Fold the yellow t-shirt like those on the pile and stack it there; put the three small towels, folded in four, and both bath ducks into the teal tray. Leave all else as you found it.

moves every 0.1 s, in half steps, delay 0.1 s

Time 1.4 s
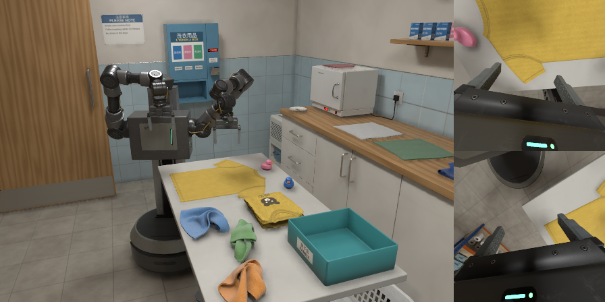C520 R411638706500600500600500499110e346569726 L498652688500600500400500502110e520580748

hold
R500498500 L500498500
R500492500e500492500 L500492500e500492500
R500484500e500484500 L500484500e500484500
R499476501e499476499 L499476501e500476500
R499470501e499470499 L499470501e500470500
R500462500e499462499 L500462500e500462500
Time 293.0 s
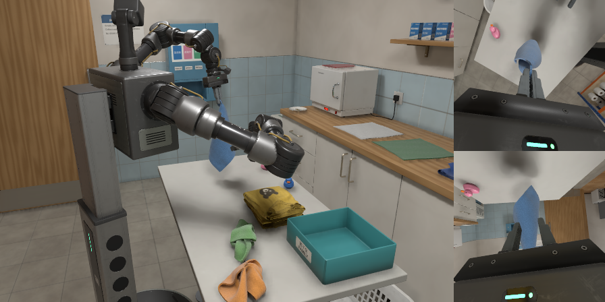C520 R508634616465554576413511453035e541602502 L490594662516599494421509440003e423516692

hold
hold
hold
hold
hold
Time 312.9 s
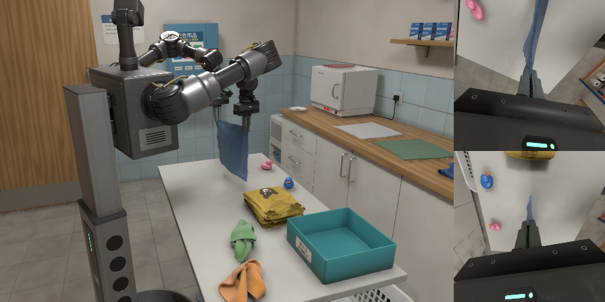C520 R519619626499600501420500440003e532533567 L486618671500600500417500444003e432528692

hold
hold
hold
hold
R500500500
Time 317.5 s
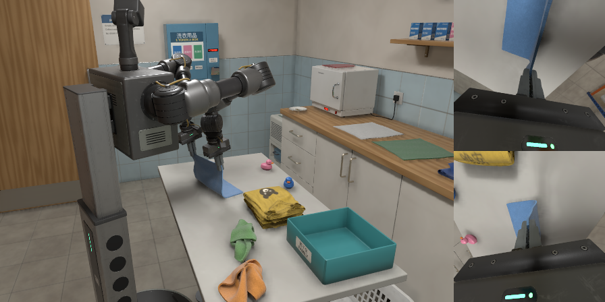C520 R490655603514598510421518441003e528553579 L456655648514599510421517441003e442553693

R463540472 L461538471
R466534472499500501500 L464534474499500501500
R467530474497500503500 L466530475497500503500
R470524476494500506500 L470526476497500506500
R473520479496500507500 L473522479496500507500
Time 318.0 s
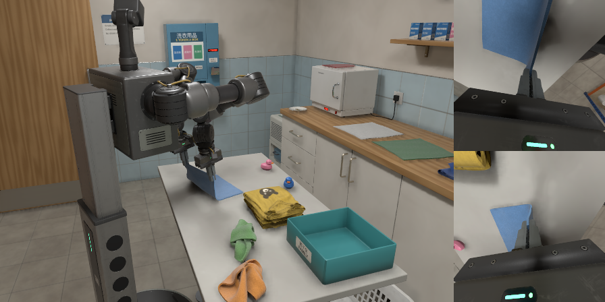C520 R481664597513599509421516441003e524563585 L447664642512599509421515441003e447564688

R476516482496500507500 L477516483496500507500
R481512485 L481512488
R489506492497500503500 L489506492497500503500
hold
R500500500
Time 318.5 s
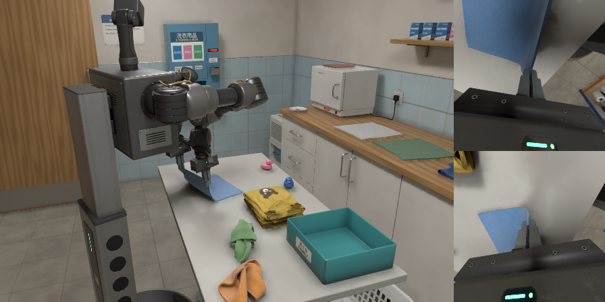C520 R476667594509599506420511441003e523568586 L443667639508599506420510441003e449570687

hold
hold
R504498501499502501500 L504500504499500501500
R509496506497502503500 L511498508497500503500
R514496511494502506500 L519496512496500507500e479482524
R517496514494502509500 L523494517494502509500e475478529
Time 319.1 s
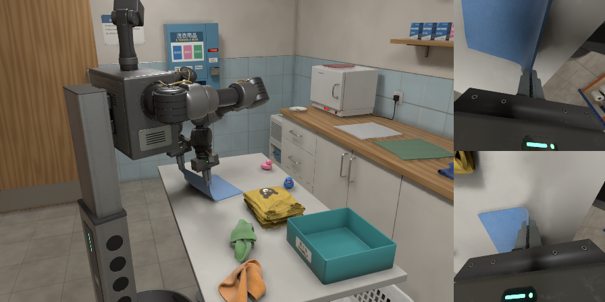C520 R477667594508600505420509441003e524568584 L444667639507600505420509441003e447569689

R524496515492502511500 L529494519492502511500
R527498518490502513500 L530496521489502511500
R530496521489502514500e528490466 L534496525490502513500
R531498522490504516500e525488469 L537498528489502514500
R536500526490504516500e522492471 L541500529489502514500e487496510
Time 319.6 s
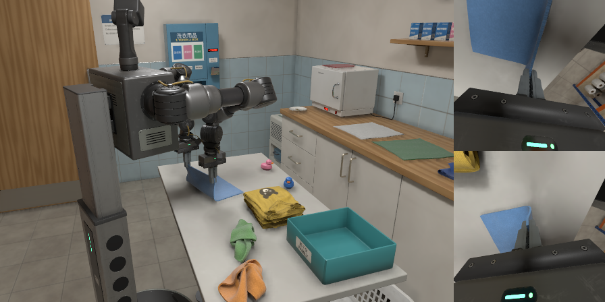C520 R483666598499600498419498442003e531566577 L451666644498600499419498442003e440565696

R540502528489502517500 L541502529488502516500e492494509
R543508528488502516500 L543508530488502516500
R546516530488500516500 L544516532488500516500
R544522532488500516500 L544522532488500516500
R544524532488500516500 L544526532488500516500
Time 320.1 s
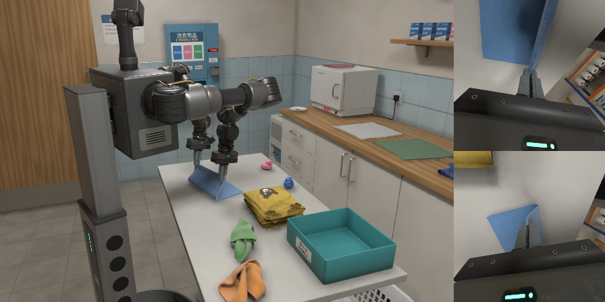C520 R492667605485598489419481444003e535566572 L461668651485598489419481444003e438565697

R541528529488500516500 L541528529488500516500
R540528528489500514500 L539530526490500516500
R536532524490500513500 L534532525492500514500
R533534521490500513500 L533534524490500513500
R527534518492500511500 L526534519492500511500
